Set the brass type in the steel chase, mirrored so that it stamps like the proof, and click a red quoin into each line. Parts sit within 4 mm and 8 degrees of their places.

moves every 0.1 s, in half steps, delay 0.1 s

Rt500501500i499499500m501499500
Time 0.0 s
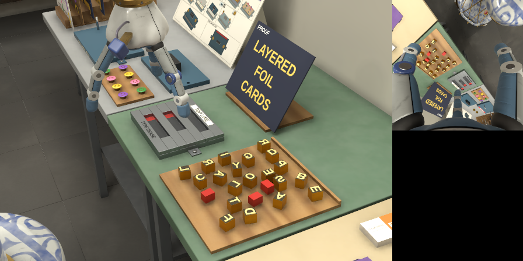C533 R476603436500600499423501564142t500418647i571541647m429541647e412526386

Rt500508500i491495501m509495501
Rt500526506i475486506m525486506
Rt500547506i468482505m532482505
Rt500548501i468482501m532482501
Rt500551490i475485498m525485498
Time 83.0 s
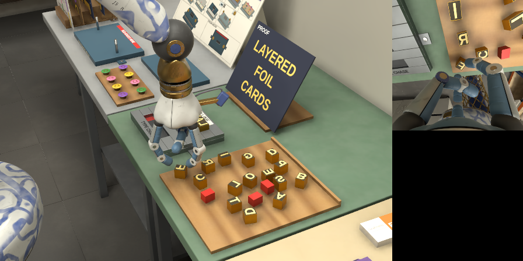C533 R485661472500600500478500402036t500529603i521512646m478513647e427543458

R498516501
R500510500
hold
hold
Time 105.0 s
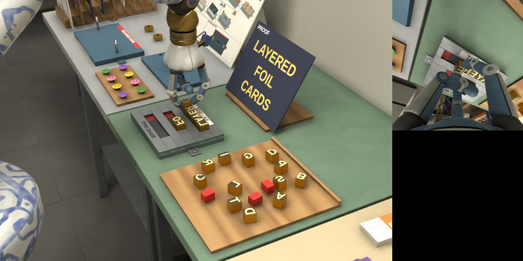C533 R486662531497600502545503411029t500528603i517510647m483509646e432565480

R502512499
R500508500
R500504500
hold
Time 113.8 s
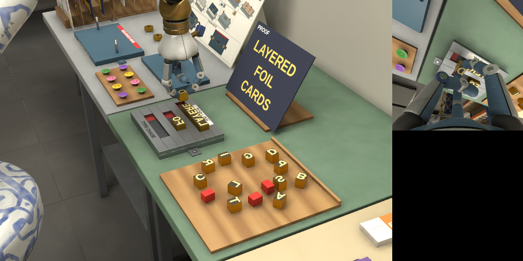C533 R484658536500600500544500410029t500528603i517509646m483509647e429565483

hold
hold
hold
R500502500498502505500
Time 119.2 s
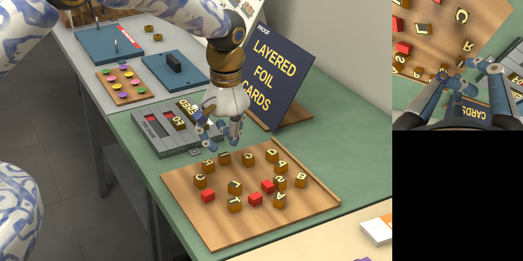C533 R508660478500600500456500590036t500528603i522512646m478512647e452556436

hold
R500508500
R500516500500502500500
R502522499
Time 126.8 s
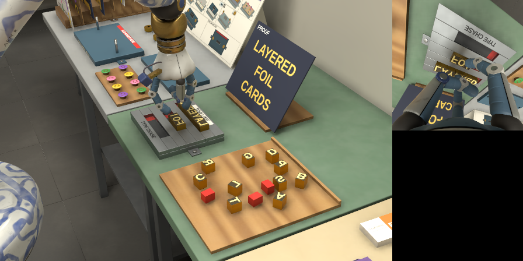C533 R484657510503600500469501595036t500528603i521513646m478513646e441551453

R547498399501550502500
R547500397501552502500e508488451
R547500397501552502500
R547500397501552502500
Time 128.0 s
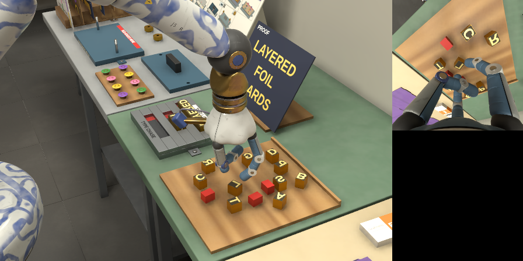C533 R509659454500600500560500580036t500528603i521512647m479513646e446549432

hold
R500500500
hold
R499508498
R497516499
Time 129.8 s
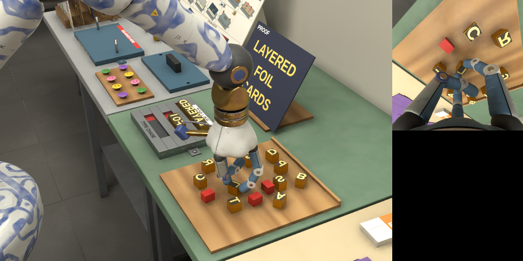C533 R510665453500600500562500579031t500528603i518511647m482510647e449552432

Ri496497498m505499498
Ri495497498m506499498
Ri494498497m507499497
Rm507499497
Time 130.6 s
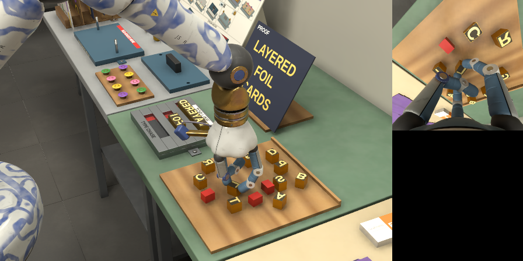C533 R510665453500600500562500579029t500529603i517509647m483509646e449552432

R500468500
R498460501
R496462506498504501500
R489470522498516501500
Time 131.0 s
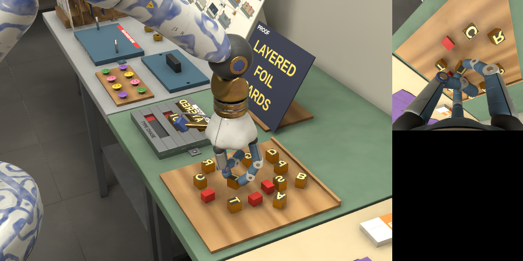C533 R510660453500600500562499579029t500528603i517510647m483509646e446549432

R481480542500532500500
R469488567500556500500
R458494588501574502500
R453496601501580502500
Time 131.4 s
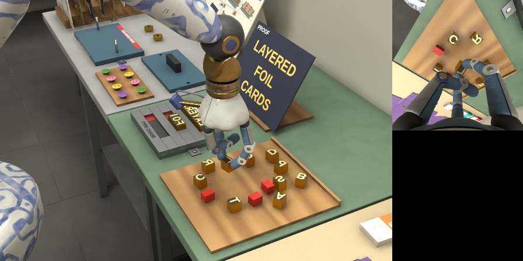C533 R506655462500600500579500561029t500529603i517510647m483509646e442546437

R453498601500580500500
R454498599500582500500
R455500601500582500500
R453500601500582500500
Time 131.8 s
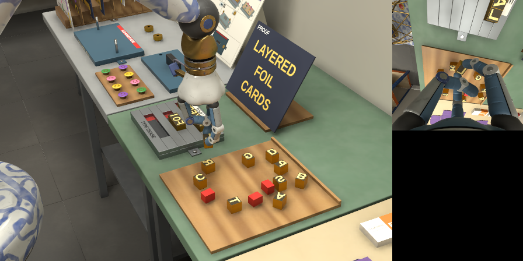C533 R496654484500600500600500505029t500528603i517510647m483509646e436546451

R453500601502582499500
R454500599502582499500
R454502599501582502500
R456506593501578502500
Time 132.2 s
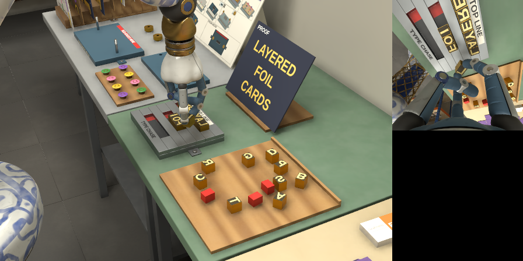C533 R486655506500600500585500447029t500528603i517510647m483509646e430549465

R462510582500568500500
R472512559502550499500
R483510537502532499500
R493504516
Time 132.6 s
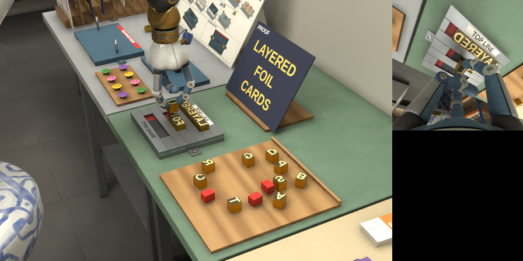C533 R477657524500600500547500412029t500528603i517510647m483509646e424555477

R497502503500504500500
hold
hold
R500504500501498497500
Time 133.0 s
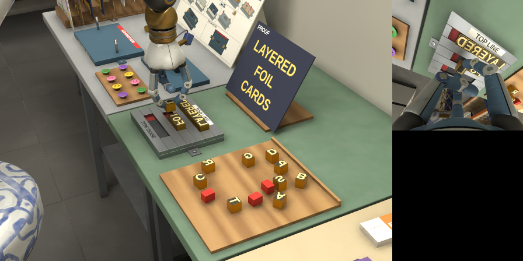C533 R477658526500600500543500410029t500528603i517510647m483509646e424555477

R500510500
R500514500501498497500
R501520497
R501520497500500500500
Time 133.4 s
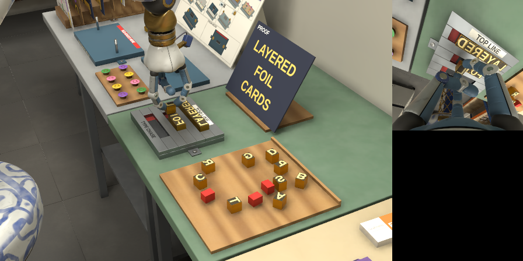C533 R477660526501600501544500410029t500529603i517510647m483509646e424555478

R500516500
R500512500
R500510500
hold
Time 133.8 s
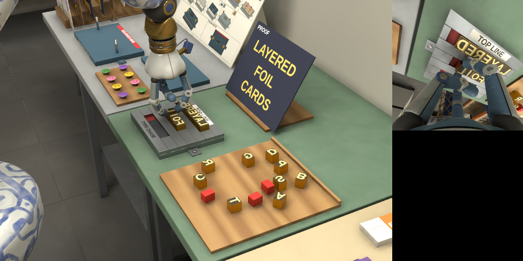C533 R477664525501600501544500410029t500528603i517510647m483509646e424557479

hold
hold
hold
Ri504502500m494503500
Ri507504500m494503499
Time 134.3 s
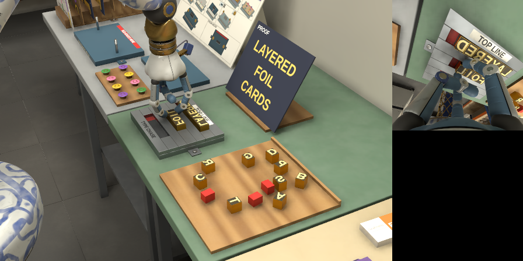C533 R477664525501600501544500410029t500528603i517510647m483509646e425557479

Rm494503499
Rm496503500
Ri500501500m499501501
Ri498499500m501500501
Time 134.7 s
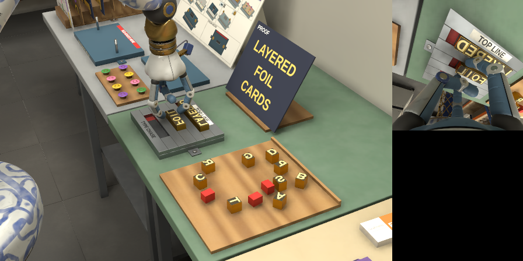C533 R477664525501600501544500410038t500528603i523513647m477513646e425557479

Ri497498501
Ri498498500
Ri500499500
Ri501500500
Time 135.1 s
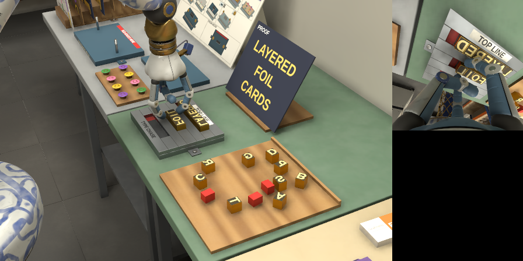C533 R477664525501600501544500410036t500528603i521512647m478513647e425557479

Ri501501500
hold
R500498500
R500488500
R499476498
R501470493500496500500
R502472484500488500500
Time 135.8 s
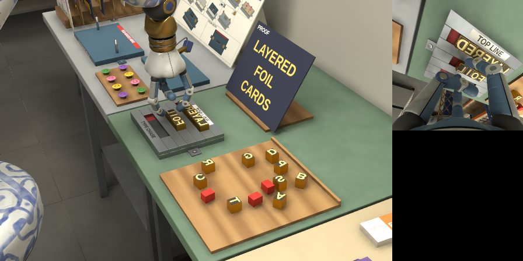C533 R477661525502600501544500410036t500528603i521512647m478513647e424555477

R507478469500478500500
R512484454500466500500
R519490430500446500500e520472449
R524496406497430499500e526468436
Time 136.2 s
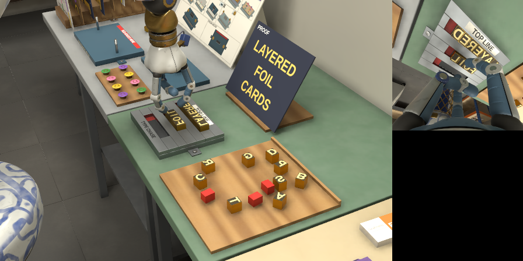C533 R478657519502600501558500419036t500529603i521512647m478513647e424551473

R526498394497422499500e522470433
R524498395498420501500
R526500394498420501500
R526500394498422501500
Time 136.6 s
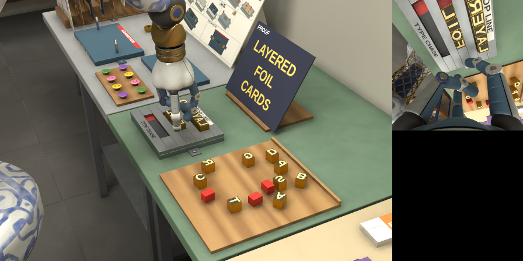C533 R483656498501600501593499462036t500528603i521512647m478513647e429545458

R526502394498420501500
R527504396498420501500
R525508403498426501500
R521512414498434501500
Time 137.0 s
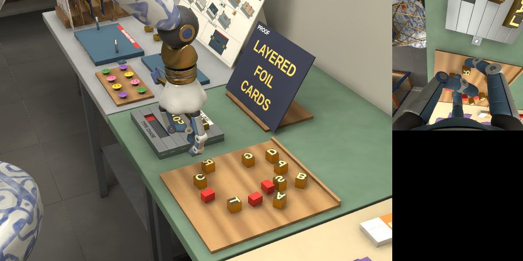C533 R489657475501600501598499520036t500529603i521512647m478513647e433542445

R516512438498452501500
R508512462498470501500
R504506483
R502502495499496498500
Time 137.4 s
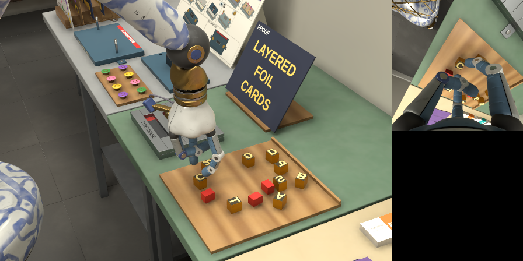C533 R492659461500600500584500555036t500528603i521512647m478513647e436542437

hold
hold
R498508501
R499516503
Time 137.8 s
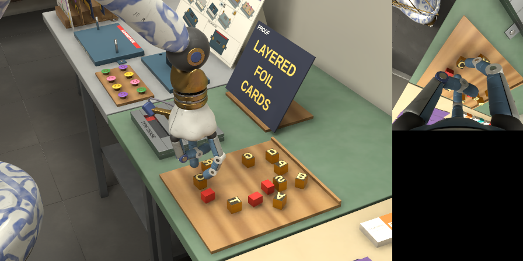C533 R492660460501600500583500556036t500528603i521512647m478513647e436542437

R501520502
R500520500500502500500
R500514500
R500510500
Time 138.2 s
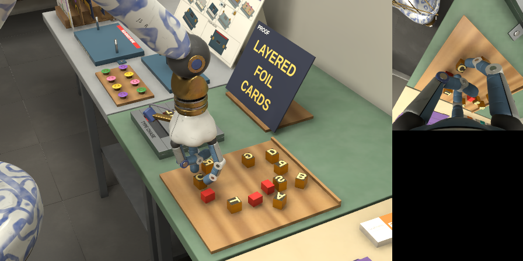C533 R492664460500600500583500556036t500528603i521512647m478513647e438543438

hold
hold
hold
hold
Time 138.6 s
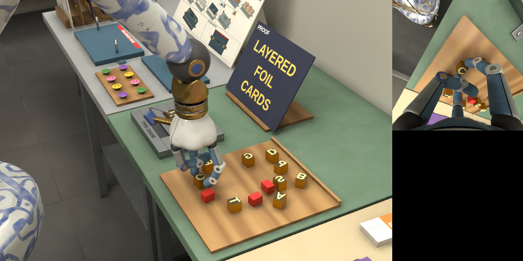C533 R492665460500600500583500556036t500528603i521512647m478513647e439544438

Ri495497500m505497500
hold
hold
hold
Ri497499499m503498500
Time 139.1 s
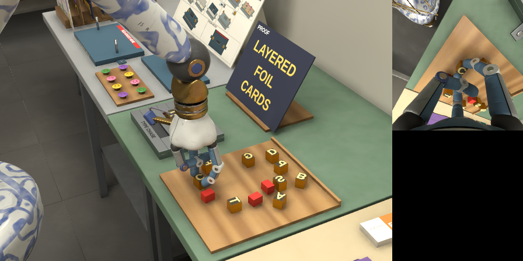C533 R492665460500600500583500556031t500529603i518510647m482510647e439544438

Ri496499498m505498499
Ri495499498m506498499
Ri494499497m507498498
Rm507499498
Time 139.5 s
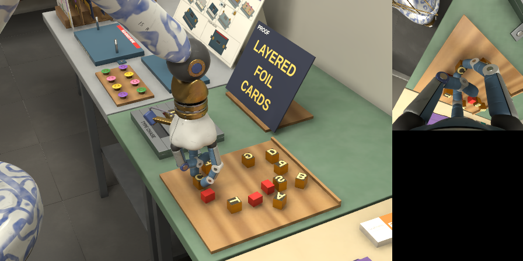C533 R492665460500600500583500556029t500528603i517510647m483509647e439544438

Ri493499497m507500497
hold
hold
R500484500
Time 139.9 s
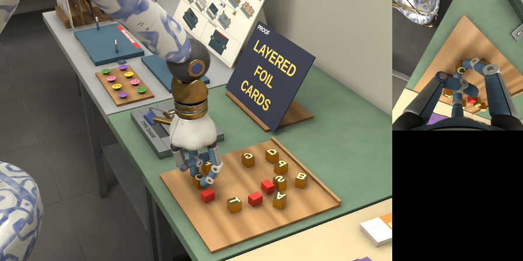C533 R492665460500600500583500556029t500528603i517509646m483509647e439544438

R500468500
R498460501500498500500
R498460505500494500500
R492470518501482502500
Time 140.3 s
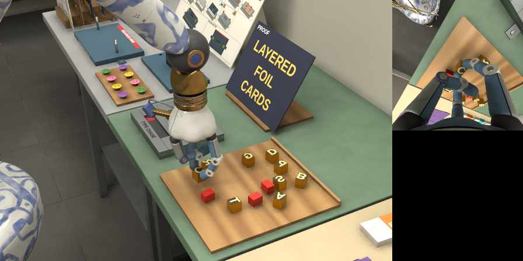C533 R492660460501600500583499556029t500528603i517509646m483509647e436542437

R486480536500466500500
R478488557500446500500
R468494576500428500500
R467498583500420500500
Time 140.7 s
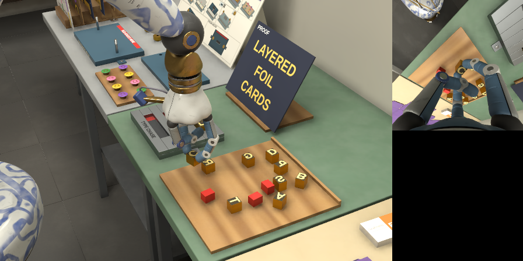C533 R489655468500600500566500575029t500528603i517509646m483509647e433540438

R465500583500418500500
R465502583500418500500
R467502583500420500500
R468506580500424500500
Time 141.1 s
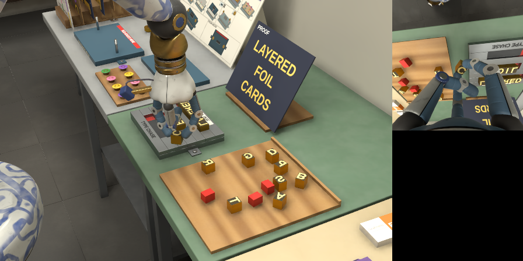C533 R482655486500600500511500599029t500529603i517509646m483509647e434542443

R472510570501432502500
R479512550501452502500e519518514
R489510531502470499500e514512507
R495506513502486499500
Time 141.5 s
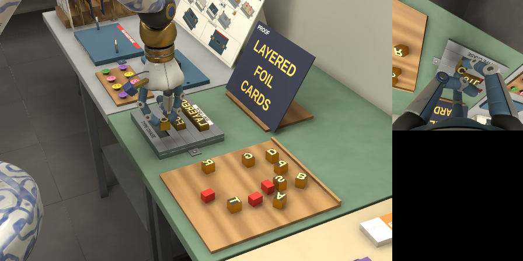C533 R476657501500600499463500593029t500528603i517509646m483509647e437546448

hold
hold
hold
R501504502501500497500
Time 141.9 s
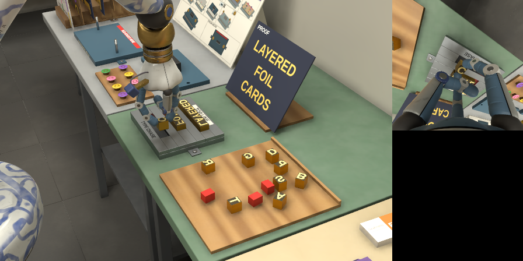C533 R475658503500600500457500590029t500529603i517509646m483509647e438546448

R499510503
R500516500
R501520497
R501520497
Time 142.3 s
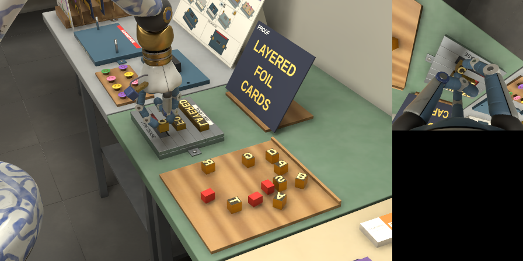C533 R475660503501600500457500590029t500528603i517509646m483509647e439547449

R501516497
R501512497
R501508497
R500504500
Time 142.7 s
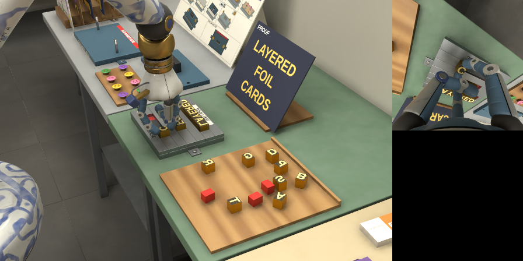C533 R476664502501600500457500590029t500528603i517509646m483509647e440549450

hold
hold
Ri504502500m494503500
Ri507504500m494503499
Rm494503499
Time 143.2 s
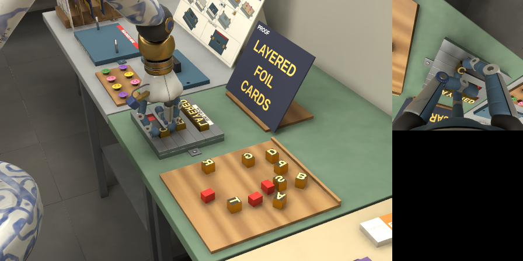C533 R476664502501600501457500590030t500529603i518510646m483510646e440549450

Ri504503500m496503500
Ri499500500m499501501
Rm500500502
Ri497498500m501499502
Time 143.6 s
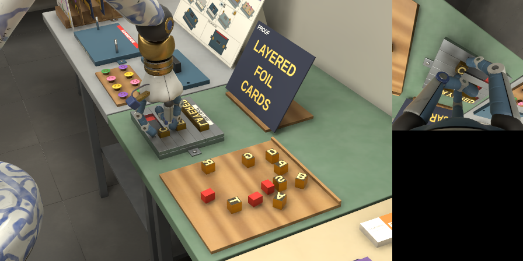C533 R476664502501600501457500590038t500528603i524513646m478513646e440549450

Ri498499500m501499502
hold
Rm500499500
Rm499499499
Rm497500498
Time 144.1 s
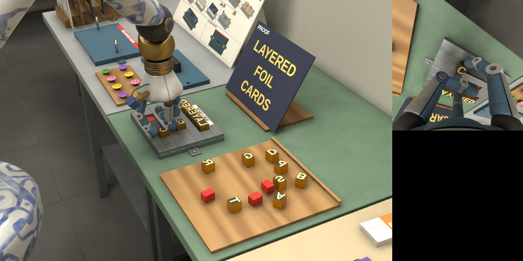C533 R476664502501600501457500590034t500528603i521512646m480512648e440549450

R500498500m499501499
R500488500
R502478499
R504472494500506500500
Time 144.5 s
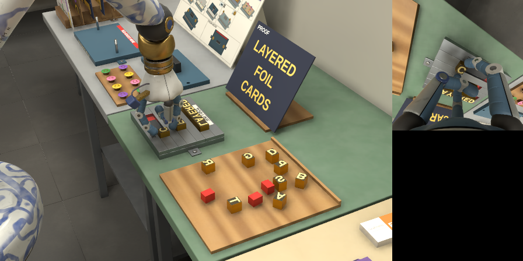C533 R476663502501600501457500590035t500528603i521512646m479512646e440548449

R509470490500512500500
R518476482500524500500i500501500
R527486472500538500500
R542492455500558500500
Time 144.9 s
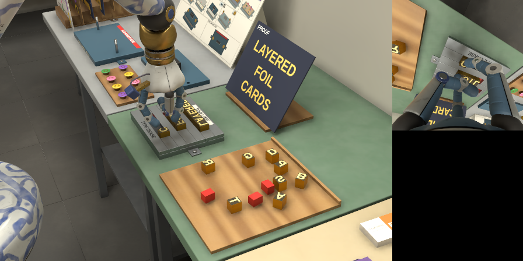C533 R478657500501600501466500594035t500528603i521512646m479512646e438546447

R558494440500576500500
R564496435500586500500
R564500435500588500500
R564500435500586500500
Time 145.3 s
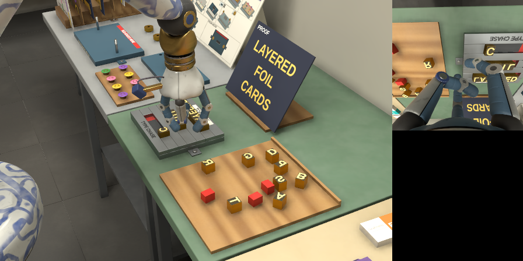C533 R489656488501600500518500598035t500529603i521512646m479512646e438545445

R565500432500586500500
R563500433502588499500
R564500435502588499500
R564498435500586500500
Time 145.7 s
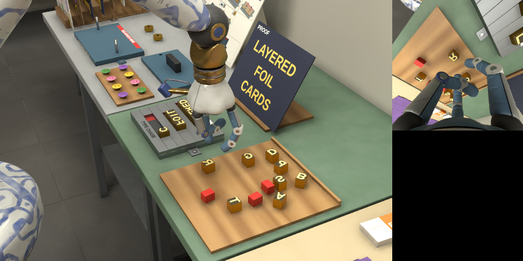C533 R503656474501600500575499567035t500528603i521512646m479512646e442548443

R564500435500586500500
R564502435500586500500
R563504433500586500500
R559508439500580500500
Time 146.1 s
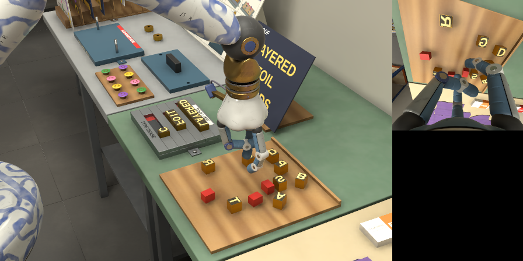C533 R517656459500600500600500507035t500529603i521512646m479512646e448553441

R552512447500570500500
R540514460500552500500
R524514475499532498500
R511508489499516498500
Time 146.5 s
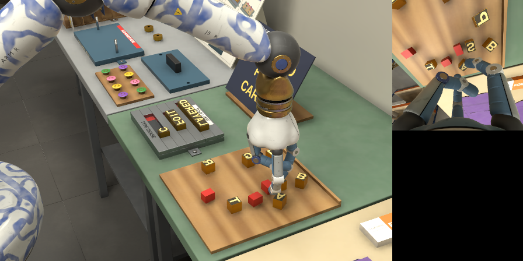C533 R528659448499600500590501456035t500528603i521512646m479512646e455561440

hold
hold
hold
R498506501
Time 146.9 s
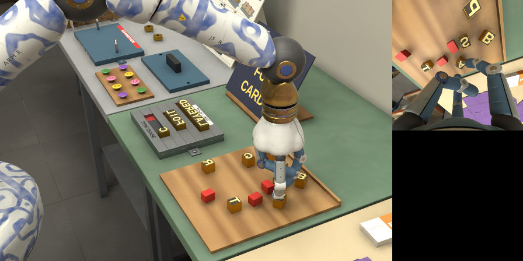C533 R529660446500600500587500450035t500528603i521512646m479512646e456562440

R498516501
R500520500
R500520500
R500516500
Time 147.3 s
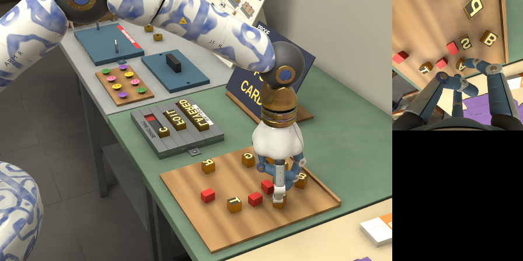C533 R529663446500600500587500450035t500528603i521512646m479512646e456563440

R500510500
R500504500
hold
hold
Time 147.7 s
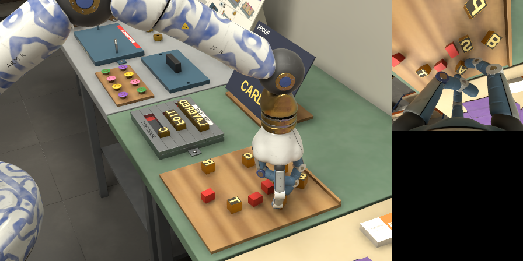C533 R529665446500600500587500450035t500528603i521512646m479512646e457564441

Ri496497500m505497500
hold
hold
hold
Ri496498500m503499500
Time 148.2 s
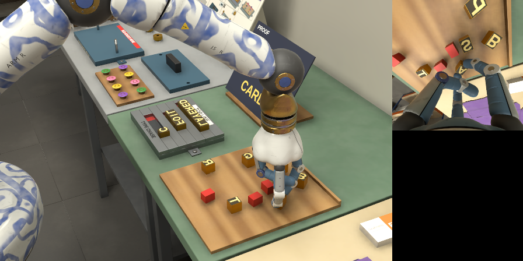C533 R529665446500600500587500450031t500529603i518510647m482510647e457564441

Ri495498500m504499500
Ri494498500m505499499
Ri493499499m506499498
Ri493499497m506499497
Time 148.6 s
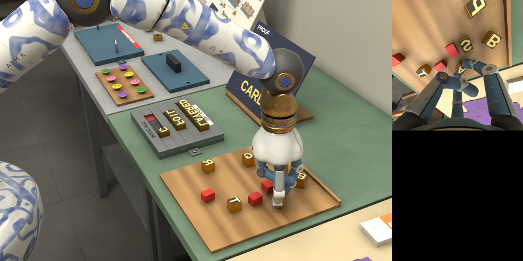C533 R529665446500600500587500450029t500528603i517509648m483510648e457564441

Ri495501497m507499496
hold
hold
R500484500
R500468500
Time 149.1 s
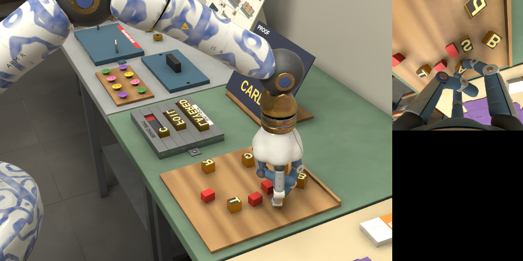C533 R529665446500600500587500450029t500528603i518510647m483509646e457564441

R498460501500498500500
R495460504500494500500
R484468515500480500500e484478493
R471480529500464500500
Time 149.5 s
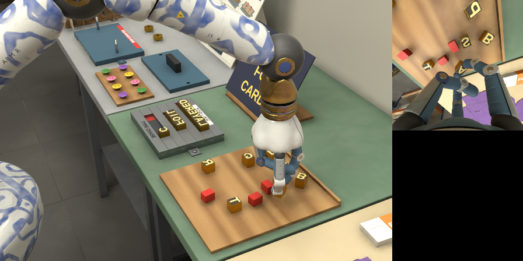C533 R529658447500600500588500452029t500529603i518510647m484509646e455560440

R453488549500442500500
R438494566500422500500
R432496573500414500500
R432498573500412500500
